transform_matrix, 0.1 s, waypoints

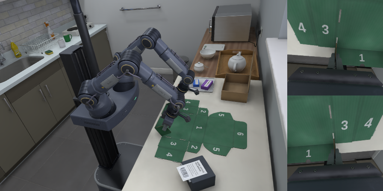R 434 -116 73, -39 0 -92, 0 -100 0, 2. L 432 123 73, -41 0 -91, 0 -100 0, 2. Base. Camera 764 -940 899, -38 74 -55, 92 37 -14
right matrix: 0.919 0.001 -0.394 0.434 0.002 -1.000 0.003 -0.116 -0.394 -0.003 -0.919 0.073; gripper: 0.002
left matrix: 0.914 0.002 -0.405 0.432 0.003 -1.000 0.003 0.123 -0.405 -0.004 -0.914 0.073; gripper: 0.002
base: 0.000 0.000 0.000

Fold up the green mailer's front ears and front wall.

right matrix: 0.873 0.003 -0.487 0.439 0.003 -1.000 -0.001 -0.116 -0.487 -0.001 -0.873 0.069; gripper: 0.000
left matrix: 0.873 0.009 -0.487 0.439 0.012 -1.000 0.002 0.123 -0.487 -0.007 -0.873 0.069; gripper: 0.000
